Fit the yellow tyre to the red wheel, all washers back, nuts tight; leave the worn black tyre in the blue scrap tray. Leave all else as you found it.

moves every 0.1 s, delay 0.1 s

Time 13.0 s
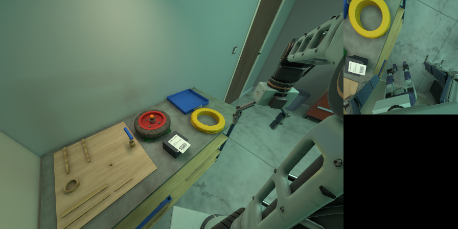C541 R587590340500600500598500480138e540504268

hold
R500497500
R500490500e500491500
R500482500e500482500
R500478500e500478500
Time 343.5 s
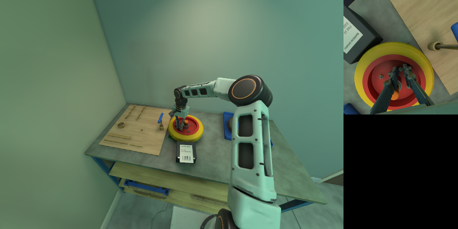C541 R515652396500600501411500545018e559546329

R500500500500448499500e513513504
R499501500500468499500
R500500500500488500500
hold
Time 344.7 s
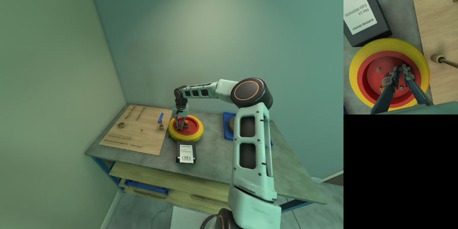C541 R515652396500600500405500531012e561547329

R500500500500556500500
R500500500500555500500
R500500500500555500500
R500500500500555500500e487494497
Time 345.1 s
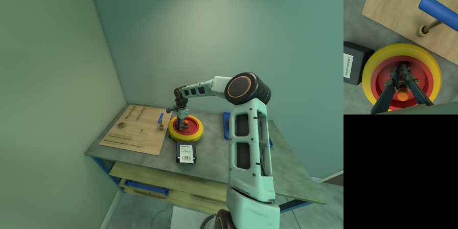C541 R515652396500600500460500591012e554543328

R499500501500556500500
R499500501500556501500
R499500501500556501500
R500500501500555501500
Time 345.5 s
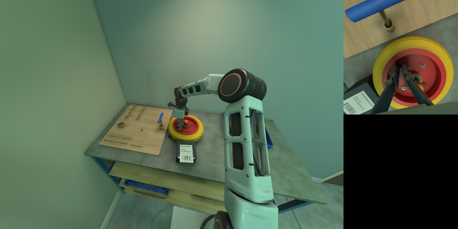C541 R515652396500600500541500591012e548539326

R500500501500555501500
R500500501500556500500
R500500501500556500500
R500500501501555500500
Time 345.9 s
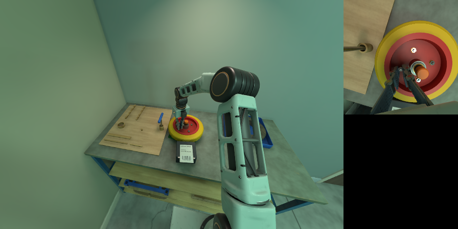C541 R515652396500600500595500531012e541537325

R500500501501556500500
R500500501501555500500
R500500502501556500500e487498498
R500500501501556500500
